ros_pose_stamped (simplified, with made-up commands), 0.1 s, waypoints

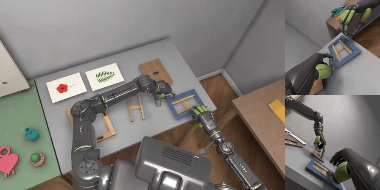R 466 -167 865, 63 46 -63, 50 38 78, 26, tips 15 27 124, 21 67 125, 4 67 125, -12 68 122, -28 70 110. L 533 -6 846, 3 -3 -100, -56 83 -5, 0, tips 33 -78 95, 29 -110 121, 5 -40 64, -10 -38 58, -22 -37 55. Base. Camera -82 82 1908, 50 1 -87, 16 -98 8
right_pose: {position: {x: 0.4662, y: -0.1674, z: 0.8652}, orientation: {x: 0.403, y: 0.807, z: 0.382, w: 0.201}}
right_gripper: {position: 0.0256}
right_thumb: {thumb_x: 0.0154, thumb_y: 0.0266, thumb_z: 0.1242}
right_index: {index_x: 0.0211, index_y: 0.0670, index_z: 0.1255}
right_middle: {middle_x: 0.0042, middle_y: 0.0674, middle_z: 0.1252}
right_ring: {ring_x: -0.0124, ring_y: 0.0679, ring_z: 0.1216}
right_little: {little_x: -0.0278, little_y: 0.0703, little_z: 0.1096}
left_pose: {position: {x: 0.5328, y: -0.0060, z: 0.8463}, orientation: {x: -0.292, y: 0.956, z: -0.022, w: 0.011}}
left_gripper: {position: 0.0000}
left_thumb: {thumb_x: 0.0326, thumb_y: -0.0777, thumb_z: 0.0947}
left_index: {index_x: 0.0289, index_y: -0.1101, index_z: 0.1214}
left_middle: {middle_x: 0.0053, middle_y: -0.0401, middle_z: 0.0637}
left_ring: {ring_x: -0.0100, ring_y: -0.0375, ring_z: 0.0585}
left_little: {little_x: -0.0221, little_y: -0.0375, little_z: 0.0546}
base: {forward: 0.0000, left: 0.0000, turn_left: 0.000}

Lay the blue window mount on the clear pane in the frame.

right_pose: {position: {x: 0.4670, y: -0.1719, z: 0.8637}, orientation: {x: 0.416, y: 0.798, z: 0.383, w: 0.207}}
right_thumb: {thumb_x: 0.0155, thumb_y: 0.0265, thumb_z: 0.1242}
right_index: {index_x: 0.0211, index_y: 0.0665, index_z: 0.1256}
right_middle: {middle_x: 0.0042, middle_y: 0.0668, middle_z: 0.1252}
right_ring: {ring_x: -0.0124, ring_y: 0.0687, ring_z: 0.1217}
right_little: {little_x: -0.0277, little_y: 0.0710, little_z: 0.1095}
left_pose: {position: {x: 0.5330, y: -0.0056, z: 0.8466}, orientation: {x: -0.294, y: 0.955, z: -0.022, w: 0.009}}
left_thumb: {thumb_x: 0.0334, thumb_y: -0.0782, thumb_z: 0.0947}
left_index: {index_x: 0.0288, index_y: -0.1097, index_z: 0.1219}
left_middle: {middle_x: 0.0053, middle_y: -0.0401, middle_z: 0.0638}
left_ring: {ring_x: -0.0100, ring_y: -0.0376, ring_z: 0.0584}
left_little: {little_x: -0.0216, little_y: -0.0379, little_z: 0.0549}
base: {forward: 0.0000, left: -0.0001, turn_left: -0.001}
